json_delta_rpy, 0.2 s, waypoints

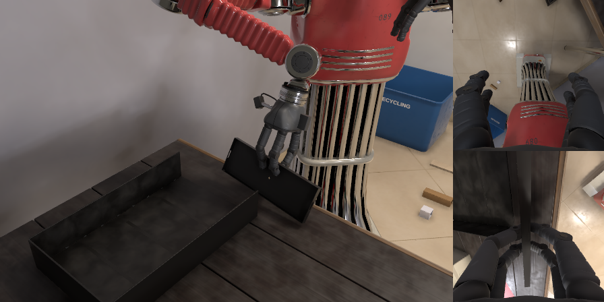R 512 -308 83, 23 -27 -93, -65 67 -36, 0, tips 18 -6 146, 18 7 146, -18 6 146, -18 -6 145. L 343 74 318, 0 0 -100, 0 -100 0, 126, tips 18 74 147, 18 -74 147, -18 -74 147, -18 74 147. Camera 1345 -476 660, -84 7 -54, 8 100 0

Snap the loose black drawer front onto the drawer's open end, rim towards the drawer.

{"right": {"position": {"x": -29.6, "y": -70.7, "z": 4.0}, "rotation": {"roll": 12.2, "pitch": 12.7, "yaw": 0.9}, "thumb": {"thumb_x": 0.0, "thumb_y": 26.9, "thumb_z": -17.2}, "index": {"index_x": 0.0, "index_y": -37.4, "index_z": -26.5}, "middle": {"middle_x": 0.0, "middle_y": -36.3, "middle_z": -26.4}, "ring": {"ring_x": 0.0, "ring_y": 36.1, "ring_z": -25.1}}, "left": {"position": {"x": 1.0, "y": -0.1, "z": 0.0}, "rotation": {"roll": 0.0, "pitch": -0.1, "yaw": 0.0}}}
